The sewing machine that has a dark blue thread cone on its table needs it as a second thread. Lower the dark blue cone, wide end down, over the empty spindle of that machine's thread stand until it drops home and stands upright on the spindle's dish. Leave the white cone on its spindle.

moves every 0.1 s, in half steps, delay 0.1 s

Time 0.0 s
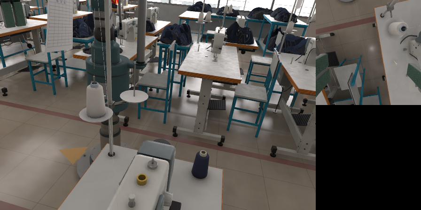C528 R419542424499600500589500453164e425443584

hold
R502506511498504499500
R508514530496508499460
R515524554495514496460
R521536573493520495460
R525542587492526493468
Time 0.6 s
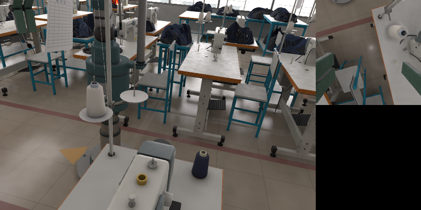C528 R421546432501600497584497446136e425441591

R529544595492528493500
R529546593493526491500
R533548594494526492500
R531546593495526490500
R534546590495526490500
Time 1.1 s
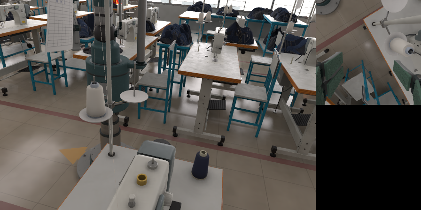C528 R430559458506599486567486427115e426436618

R536548591495526490500
R539550588496526488500
R539548588496526488500
R543548585498524489500
R546550586498524487500
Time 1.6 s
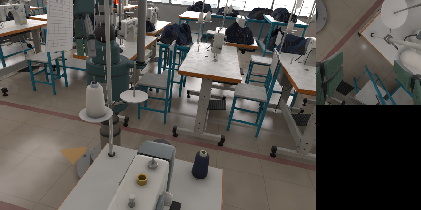C528 R440573482510597477545475414114e426437644

R548552582496526486500
R553552580496526486500
R556552577497524484500
R562552572497522484500
R567552570498522482500
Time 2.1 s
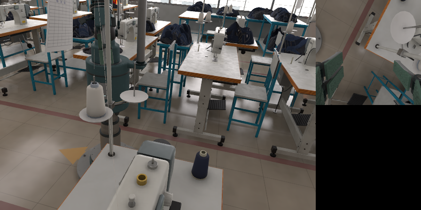C528 R455588504515594468518466408115e421440663

R573554559498524482500
R577554552498524482500
R586552540500522481500
R588548528500520481500
R593546513500520481500
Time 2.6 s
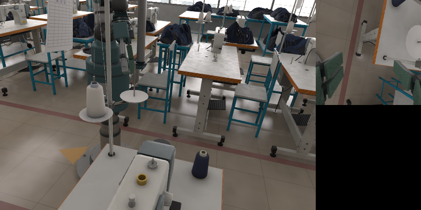C528 R476603519518589459491460409115e412441665

R599542501501520479500
R601540484501518479500
R598536475503518480500
R591536468503518480500
R587536463502516482500
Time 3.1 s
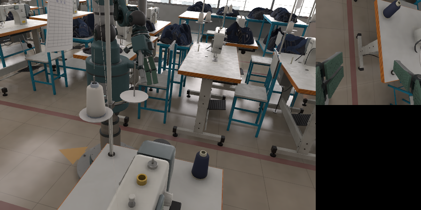C528 R502614516523584451465461415114e421436636

R583534457502516482500
R578534451502516482500
R574536445500518481500
R572538438500518481500
R570540433500518481500
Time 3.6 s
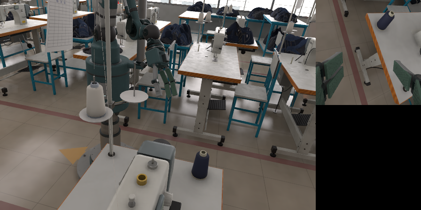C528 R523624503528579445444467424114e445439608

R566540426501518479500
R561542422501518479500
R554540417501520479500
R552540412499520478500
R545540408499518478500
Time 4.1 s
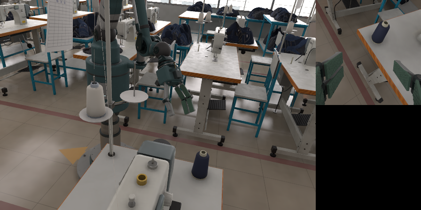C528 R540635482532573439425480436115e467450583

R541538406499518478500
R534536408501518479500
R528534412501516479500
R521526427500512483500
R513518450498510489500
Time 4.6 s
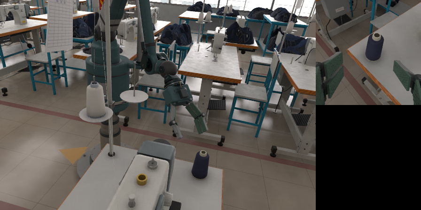C528 R549646457536566434414497450114e480464561

R505508472498506493500
hold
hold
hold
R501502498
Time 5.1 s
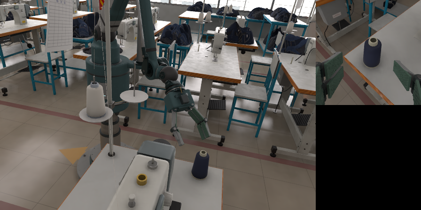C528 R550648451537564432412500453114e482469556

R503510484
R508524465
R517540445
R522548431
R522548436
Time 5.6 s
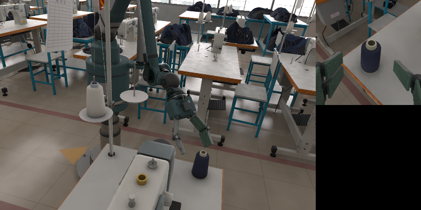C528 R553654442537564432412500453114e485474550

R520540450500500500460
R516530465500500500460
R512520477500500500460
R506510489
R501504496500500500460
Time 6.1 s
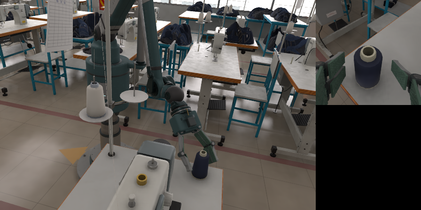C528 R557663431537564432412500453106e489485540

R500500500500500500460
R500500500500500500460
R500500500500500500460
R500498500500500500460
R500500500500500500460
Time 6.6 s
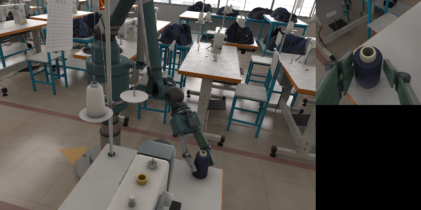C528 R557663431537564432412500453061e490486539

R500500500500500500490
R500500500500500500490
R500500500500500500490
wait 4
R492484506
R484466509
R473444516
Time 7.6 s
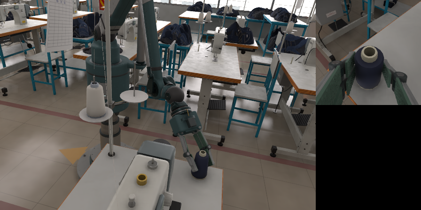C528 R557662431537564432412500453059e489485540

R466430520
R460416524
R460412524
R461408527
R461406527496502499500
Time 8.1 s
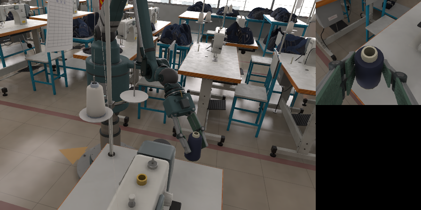C528 R548642437536565433412500452059e476468553

R462408525
R462408525
R464408525
R464408525
R463408527496502499500
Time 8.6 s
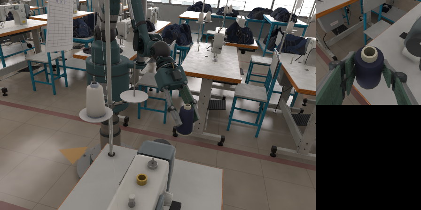C528 R537617444536565433412500453059e459450576

R463408527
R464408525
R462408525
R462408525
R457410525
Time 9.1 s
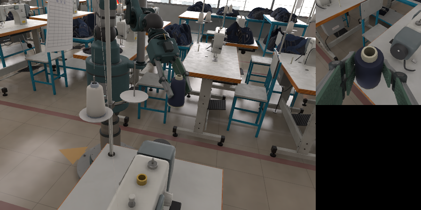C528 R527591452535565433411500454059e442439603

R455412527496502499500
R451414525
R445418525
R440422526
R431428527
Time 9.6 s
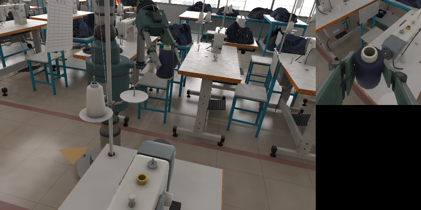C528 R514567460535565433411500454059e426436631

R424438524
R419456520
R422472517496504501500
R439488511
R460496505
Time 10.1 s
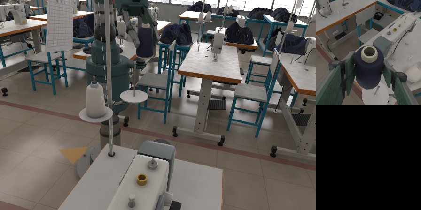C528 R493552467536564432411501454059e417439655

R481500500
hold
R501500498
hold
R498502499
